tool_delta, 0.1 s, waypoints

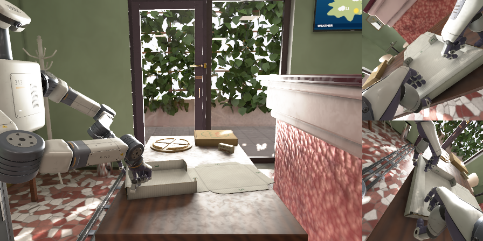R -174 432 884, -1 100 -3, 12 3 99, 30, tips 16 17 107, 16 79 109, 6 44 74, -9 40 66, -21 39 60. L -233 412 1044, 11 99 2, -98 11 -14, 38, tips 15 -20 124, 21 -73 126, 4 -73 125, -12 -74 122, -27 -76 109. Base. Camera 1282, 0 18 98, 100 1 0

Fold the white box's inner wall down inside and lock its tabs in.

R498501499500500500500t500500500i500498500m500500500r500500500l500500500 L499495509483500500499t501499500i500500500m500499501r500500500l500500500 B500500500
